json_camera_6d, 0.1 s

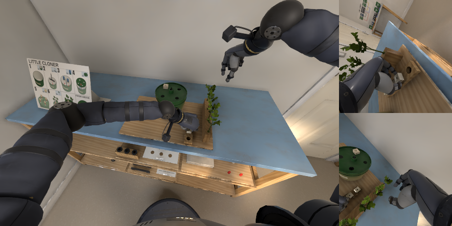R 229 -152 484, 0 67 74, -7 -74 67, 18, tips 15 23 124, 15 70 125, 6 44 74, -10 40 66, -22 39 60. L 105 85 619, 11 35 93, -98 -14 16, 11, tips 15 -28 124, 16 -63 125, 6 -44 72, -10 -40 64, -21 -39 58. Camera 562, 0 -67 -74
{"right": {"position": [0.229, -0.152, 0.484], "rotation": [-0.998, 0.053, -0.043, -0.068, -0.740, 0.669], "gripper": 0.018, "thumb": [0.015, 0.023, 0.124], "index": [0.015, 0.070, 0.125], "middle": [0.006, 0.044, 0.074], "ring": [-0.010, 0.040, 0.066], "little": [-0.022, 0.039, 0.060]}, "left": {"position": [0.105, 0.085, 0.619], "rotation": [-0.185, 0.925, -0.331, -0.977, -0.137, 0.164], "gripper": 0.011, "thumb": [0.015, -0.028, 0.124], "index": [0.016, -0.063, 0.125], "middle": [0.006, -0.044, 0.072], "ring": [-0.010, -0.040, 0.064], "little": [-0.021, -0.039, 0.058]}}

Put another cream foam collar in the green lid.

{"right": {"position": [0.229, -0.152, 0.484], "rotation": [-0.998, 0.053, -0.043, -0.068, -0.740, 0.669], "gripper": 0.018, "thumb": [0.015, 0.024, 0.124], "index": [0.015, 0.069, 0.125], "middle": [0.006, 0.044, 0.074], "ring": [-0.010, 0.040, 0.066], "little": [-0.022, 0.040, 0.059]}, "left": {"position": [0.105, 0.080, 0.613], "rotation": [-0.185, 0.925, -0.331, -0.977, -0.137, 0.163], "gripper": 0.000, "thumb": [0.016, -0.040, 0.121], "index": [0.017, -0.053, 0.122], "middle": [0.006, -0.044, 0.069], "ring": [-0.010, -0.040, 0.061], "little": [-0.020, -0.039, 0.056]}}
